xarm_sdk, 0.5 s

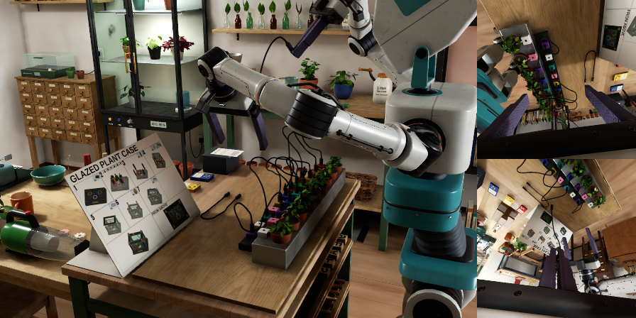R 408 28 530, 51 43 -74, -64 77 0, 4. L 493 222 317, -3 -48 -87, 100 -6 0, 120. Base. Camera -57 1386 721, 41 -85 -33, -90 -43 -3
right.set_servo_cartesian([407.8, 28.3, 530.0, 179.8, 41.9, -140.4])
right.set_gripper_position(25)
left.set_servo_cartesian([493.3, 222.3, 316.8, 179.8, 29.0, 86.2])
left.set_gripper_position(798)
base.move(0.0, 0.0, 0.0)

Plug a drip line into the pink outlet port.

right.set_servo_cartesian([408.0, 28.4, 530.0, 179.8, 41.9, -140.4])
right.set_gripper_position(3)
left.set_servo_cartesian([506.3, 160.5, 274.5, 180.9, 41.9, 87.2])
left.set_gripper_position(533)
base.move(-0.1, 0.0, 0.0)
